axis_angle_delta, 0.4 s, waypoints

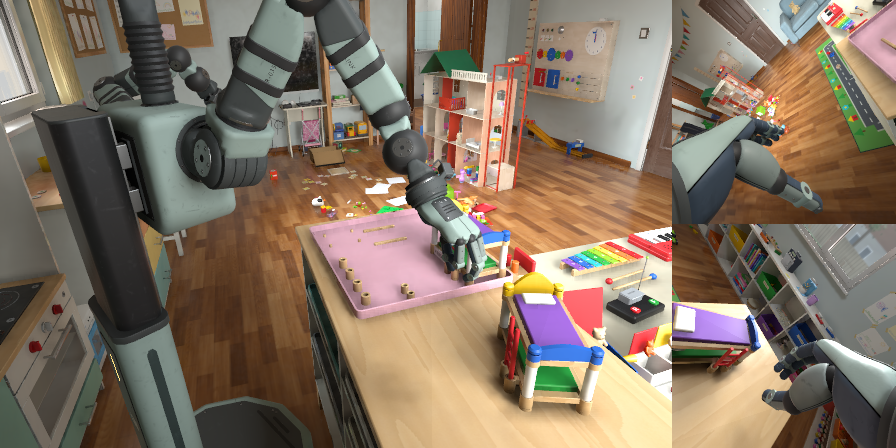R 256 -547 219, 4 -7 -100, -17 -98 6, 24, tips 13 21 105, 20 58 105, 6 58 105, -8 34 55. L 396 348 284, -1 0 -100, -100 0 1, 81, tips 13 10 103, 18 -89 104, 3 -89 105, -11 -90 102. Base. Camera -256 -857 572, 59 69 -42, 74 -67 -6

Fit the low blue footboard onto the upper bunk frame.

right position: -1.3 4.0 0.3; rotation: 0.05 0.05 1.00 9.9; thumb: 0.0 0.0 0.0; index: 0.0 0.0 0.0; middle: 0.0 0.0 0.0; ring: 0.0 0.0 0.0
left position: 0.0 0.1 0.0; rotation: -0.92 -0.23 -0.31 0.1
base: 0.0 0.0 0.0
